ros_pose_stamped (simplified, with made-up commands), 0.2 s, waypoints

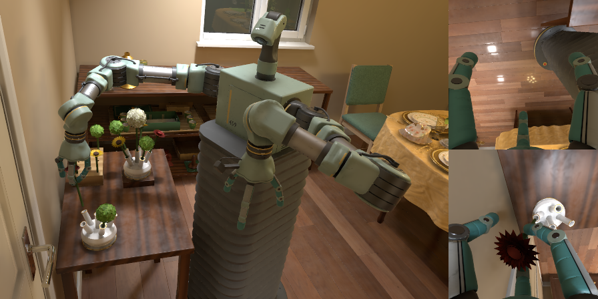R 578 -275 216, 10 -3 -99, -39 92 -7, 30, tips 0 -50 146, 9 4 146, -9 4 146. L 354 281 378, 0 0 -100, 0 -100 0, 142, tips 0 82 147, 71 -41 147, -71 -41 147. Base. Camera 930 727 940, -62 -60 -50, -73 67 10
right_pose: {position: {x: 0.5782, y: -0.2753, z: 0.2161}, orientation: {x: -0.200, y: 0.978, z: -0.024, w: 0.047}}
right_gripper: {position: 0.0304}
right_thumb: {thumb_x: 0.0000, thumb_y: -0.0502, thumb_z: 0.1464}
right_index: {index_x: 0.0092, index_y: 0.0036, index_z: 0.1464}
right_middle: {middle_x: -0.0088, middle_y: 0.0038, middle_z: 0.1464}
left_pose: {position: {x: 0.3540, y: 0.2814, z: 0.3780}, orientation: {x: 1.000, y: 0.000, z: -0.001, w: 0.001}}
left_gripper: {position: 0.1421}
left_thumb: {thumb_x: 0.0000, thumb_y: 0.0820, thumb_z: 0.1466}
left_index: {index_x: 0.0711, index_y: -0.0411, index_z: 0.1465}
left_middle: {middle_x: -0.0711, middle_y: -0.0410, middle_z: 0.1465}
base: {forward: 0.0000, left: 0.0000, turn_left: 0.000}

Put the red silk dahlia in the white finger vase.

right_pose: {position: {x: 0.5798, y: -0.2747, z: 0.2123}, orientation: {x: -0.200, y: 0.979, z: -0.022, w: 0.046}}
right_gripper: {position: 0.0156}
right_thumb: {thumb_x: 0.0000, thumb_y: -0.0507, thumb_z: 0.1465}
right_index: {index_x: -0.0004, index_y: 0.0019, index_z: 0.1426}
right_middle: {middle_x: 0.0004, middle_y: 0.0021, middle_z: 0.1425}
left_pose: {position: {x: 0.3544, y: 0.2815, z: 0.3779}, orientation: {x: 1.000, y: 0.000, z: -0.001, w: 0.001}}
base: {forward: 0.0002, left: -0.0001, turn_left: 0.000}
